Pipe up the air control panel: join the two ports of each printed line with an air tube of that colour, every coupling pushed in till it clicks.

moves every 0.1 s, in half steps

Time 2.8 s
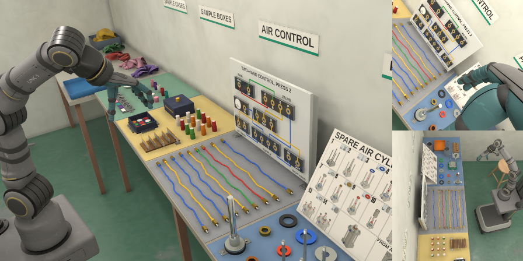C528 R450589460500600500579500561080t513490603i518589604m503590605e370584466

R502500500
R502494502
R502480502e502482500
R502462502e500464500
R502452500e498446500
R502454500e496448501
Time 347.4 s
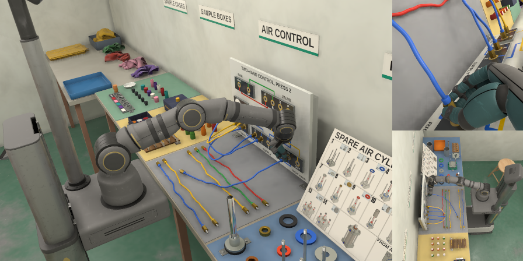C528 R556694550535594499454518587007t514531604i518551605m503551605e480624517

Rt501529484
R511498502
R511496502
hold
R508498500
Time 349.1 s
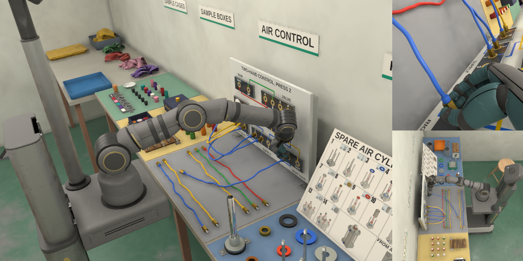C528 R557694550535594500454518587012t516529604i518554605m505554605e480624517

R491502496511494473500i500504500m499504500
R486502493516492458500t498495501i500502501m499502501e470410474
R480504492517488447500t498498501i500500501
R480506492519488443500
R480508492518486441500
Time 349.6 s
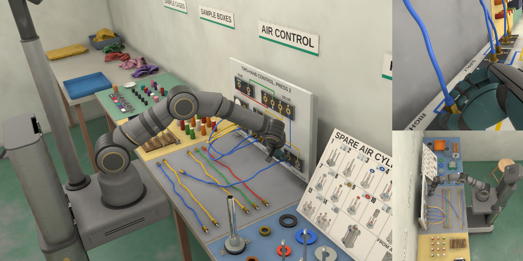C528 R555694550559580512455521587022t513522605i518557606m504557606e475610512

R482508492518484441500
R484508491518484441500
R484508491518482441500
R486508491518482441500
R488508492518480439500
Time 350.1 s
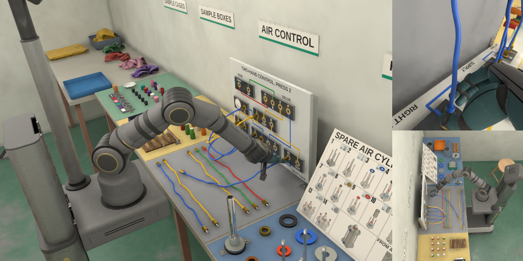C528 R552695549583548528455527585022t513522605i518557606m504557606e474607496

R492508491518482439500e514548432
R494506493515484444500e515550444
R494506493512486452500
R497502495508490470500
hold
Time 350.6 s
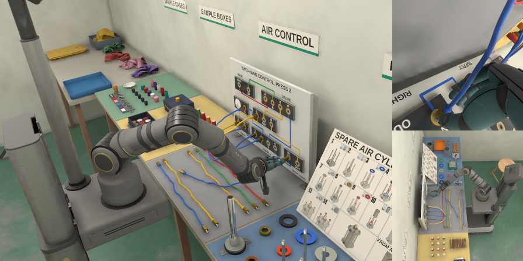C528 R551695548590514540457534584022t513522605i518557606m504557606e477616485

hold
R500500500
hold
R500500500
R500500500t500506500i500494500m500494500
R500504502502500500500
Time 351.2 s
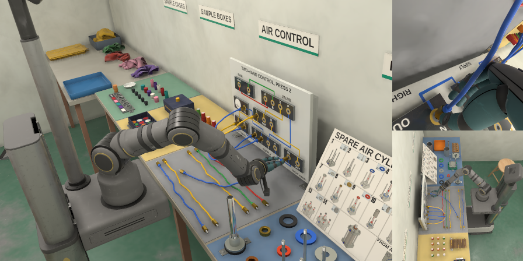C528 R551695547590510542457534584017t513524605i518555606m504555606e477617484

R498504502i500493500m500494500
Rt500505500i500494500m500494500
Rt500506498i500495498m500497499
Rt500502500i500498500m500497500
R502500500t500506498i500494498m500497499
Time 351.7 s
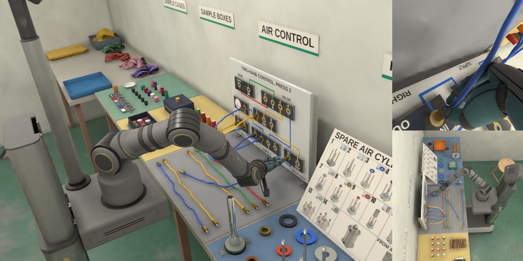C528 R551696548590510542457534584005t513530604i518547605m504548605e478617484

R502498500t501515495i499490497m500495498
R504496501t500503499i500498499m500499499
R508494500t500507497i500495498m500498499
R513494503t500504499i500497499m500499500
R517494505
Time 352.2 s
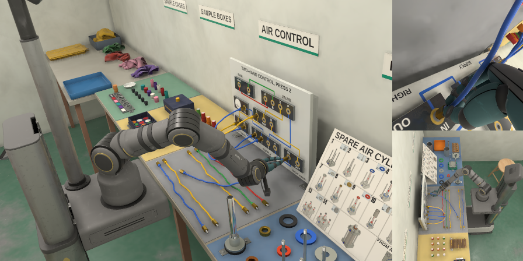C528 R552695548590510542457534584001t513532604i518546605m504546604e478617485

R520496508t500505499i499496499
R524496509
R525496511
R527496513
R528496515
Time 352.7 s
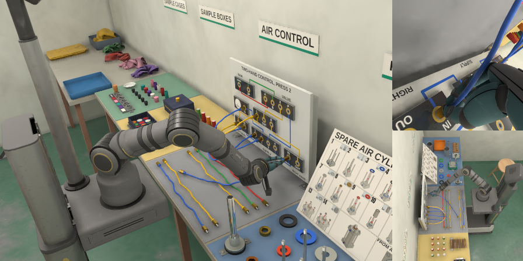C528 R553695548590510542457534584001t513532604i518546605m504546605e478618485

hold
hold
Rt500506498
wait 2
R508494500t499506498i500497499m500500501
R502494498t499500499i500502499m500504501
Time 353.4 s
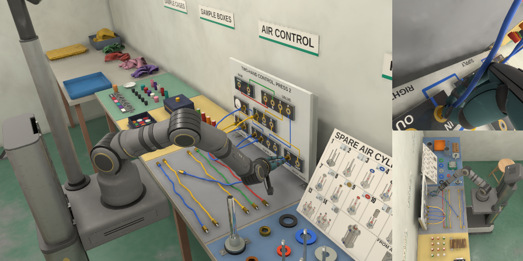C528 R554695549590510542457534584003t514531604i518547606m504547604e478618486

R495496495t499494500i500508500m500509502
R491496494t499491500i500509500m500510501
R486498493t499491501i500508500m500509501
R484498491t499495500m500504500
R486500493i500501500
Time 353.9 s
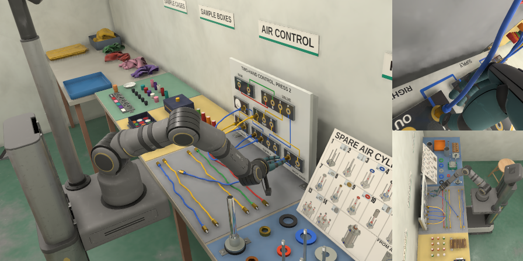C528 R552694547590510542457534584022t513522604i518557605m504557605e478617485

R489500494
hold
hold
hold
hold
R482484492493500514500
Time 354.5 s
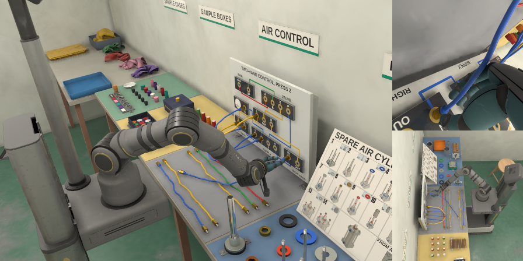C528 R551695547590510542457534584022t512522604i518557605m504557605e477616484

R466466483487500527500
R443438471480500541500
R429414464479500545500
R424390461484500538500
R424374461489500525500
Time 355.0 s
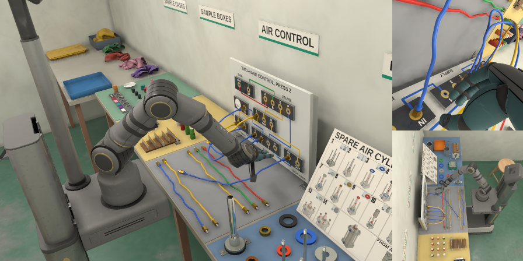C528 R540683541585535540449532580022t512522604i518557605m504557605e465596488

R427364464495500513500
R429360466
R432358467
R434358467
R434358467
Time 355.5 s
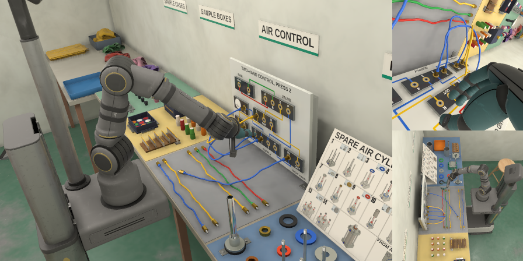C528 R524653533583541538448531579022t512522604i518557605m504557605e439579496

R434358467
R436362469
R438370470
R448388474
R459408478
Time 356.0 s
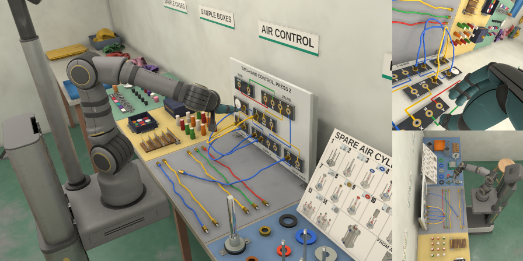C528 R512627527583541538448531579022t512522604i518557605m504557605e415576505

R475442487
hold
R500490498
R502498500
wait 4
R504500499
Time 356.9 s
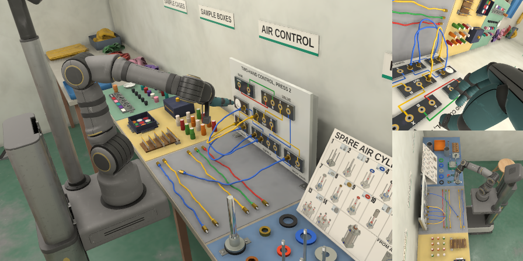C528 R509621526583541539448531579022t512522604i518557605m504557605e411576507

hold
hold
hold
B500501500
B500510500
B501525500
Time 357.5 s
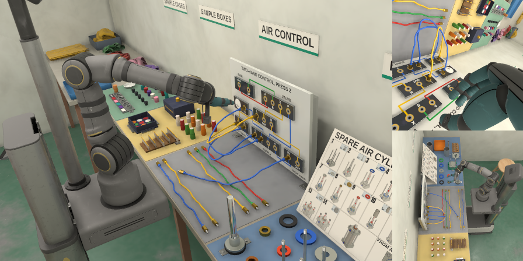C528 R510621526583541539448531579022t512522604i518557605m504557605e411576507

B501541501
B501550501
B501549501
B501540500
B501523500
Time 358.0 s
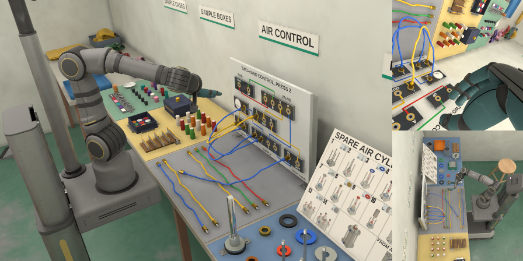C528 R500621547583541539447531579022t512522604i518557605m504557605e401576527

hold
hold
hold
hold
hold
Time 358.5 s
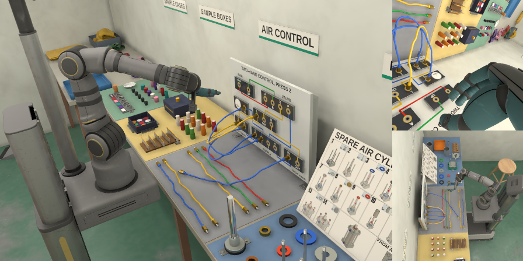C528 R499621548583541539447531579022t512522604i518557605m504557605e401576528

hold
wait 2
R500500502
R497498507500498502500
R490496512499496506500
R484492520500492510500e494500489
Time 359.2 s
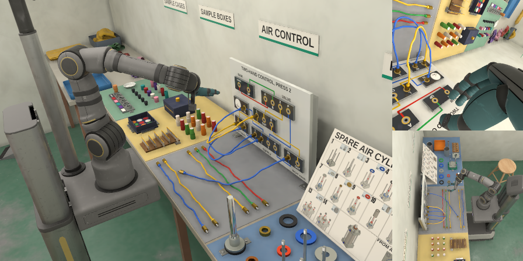C528 R499621549582541540447531579022t512522604i518557605m504557605e400576529

R479490527501490512500e492500483
R472488532499488516500e491500477
R467488536498486519500e491500475
R459486537497484523500e490500473
R455486538497484525500e491500469
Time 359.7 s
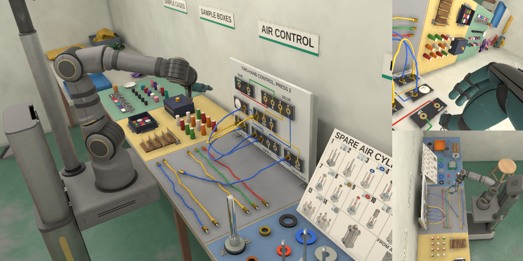C528 R493619554574549545438526574022t512522604i518557605m504557605e398576525

R451486537496484528500e495500466
R448488533494484530500e498502462
R447488530490484531500e503502458
R448492525487484533500e509502457
R449494521485484534500e516502458
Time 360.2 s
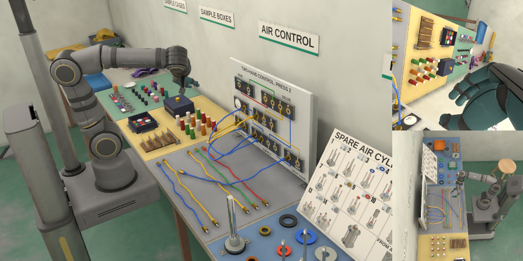C528 R481617562556567549425514565022t512522604i518557605m504557605e398576517

R451498519483486534500e522502459
R456500513481488535500e524504460
R459502511478490533500e529504463
R464504505478492531500e532504469
R468506505477494527500e533502473
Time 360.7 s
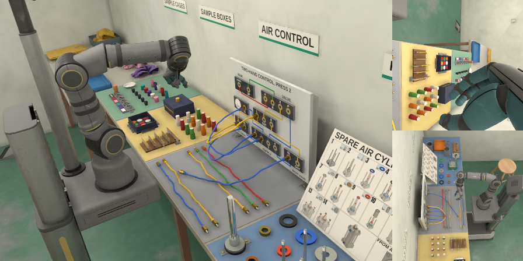C528 R470618564534584543418504557022t512522604i518557605m504557605e403577509

R474508501477494525500e534502477
R478510503476496523500e535502482
R484510501478496521500e534504487
R488510501479498517500e531504491
R490508500482498514500e525504493
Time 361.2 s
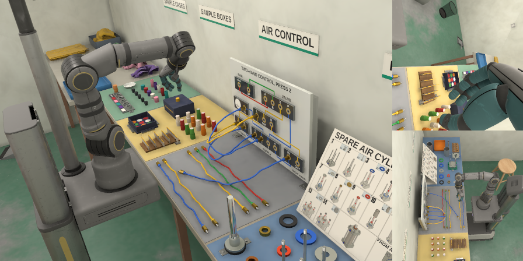C528 R465620564519594529416500555022t512522604i518557605m504557605e410578505

R494506499486500509500e520502496
R496504499489500508500
R498502500493500504500e510500498
hold
R500500500498500500500
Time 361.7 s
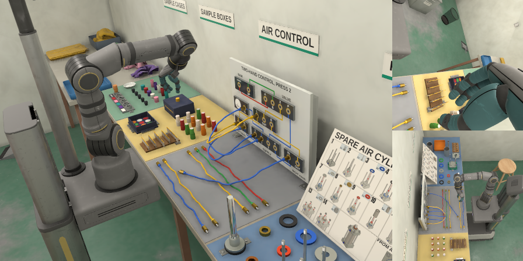C528 R464621564514597522416500554022t512522604i518557605m504557605e412578505

R502500500
hold
hold
R501526504498486500500
R499552506496472499500
R498586509492454500500
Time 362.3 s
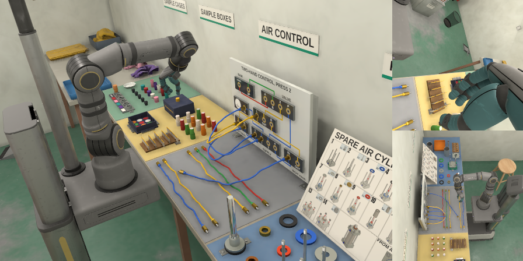C528 R464624564513597521413501550022t512522604i518557605m504557605e413577507

R498604511489444498500
R496614511487438499500
R497618513487436497500
R497618513487436499500
R497620513487436499500
